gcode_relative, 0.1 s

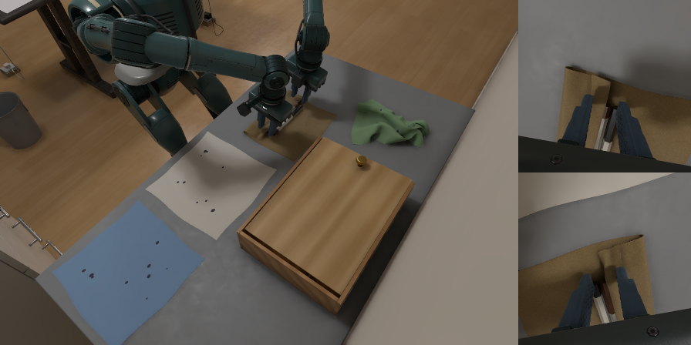R 496 -84 38, -18 1 -98, -98 3 18, 28. L 497 77 37, -18 1 -98, 98 -1 -18, 28. Base. Camera 933 -595 739, -41 43 -80, 78 62 -6

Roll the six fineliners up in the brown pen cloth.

T1 G91 G1 X-1.1 Y-0.1 Z0.0 A0.1 B-0.5 C0.0 S6.6
T2 G91 G1 X-1.4 Y0.6 Z-0.2 A0.1 B-0.5 C0.0 S6.3
